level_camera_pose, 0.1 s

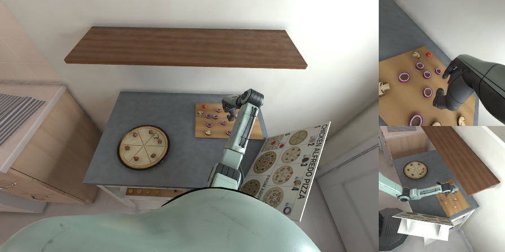R 210 714 605, -1 100 -1, -22 0 98, 19, tips 23 30 129, 23 83 131, 8 53 89, -13 49 80. Base. Head 26 54. Camera 772, 0 81 59, 100 0 0
R553678401499600499478500598019t500500500i500500500m500500500r500500500 B500500500 E500500

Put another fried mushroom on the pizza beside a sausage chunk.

R564679405500600500477500597019
